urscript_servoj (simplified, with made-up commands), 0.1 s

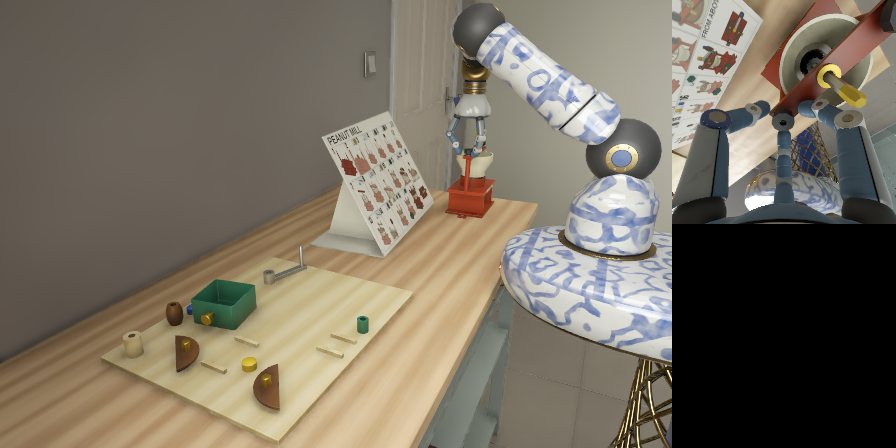R joints 1 52 -75 90 51 78 86, 409 -351 185, 1 0 -100, -98 -22 -1, 37, tips 0 -27 147, 23 14 147, -23 13 146. Torso joints 582. Base. Camera 79 968 475, 46 -81 -35, -87 -49 -2
servoj([0.0118, 0.9058, -1.3013, 1.5742, 0.8942, 1.3576, 1.5061])
rq_move(188)
set_thumb([0.000, -0.027, 0.147])
set_index([0.023, 0.014, 0.147])
set_middle([-0.023, 0.013, 0.146])
set_torso([0.582])
set_base([0.000, 0.000, 0.0000])

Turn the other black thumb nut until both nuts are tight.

servoj([0.0354, 0.8505, -1.2265, 1.5748, 0.8312, 1.3115, 1.1458])
set_thumb([0.000, -0.026, 0.147])
set_base([0.000, 0.000, -0.0001])
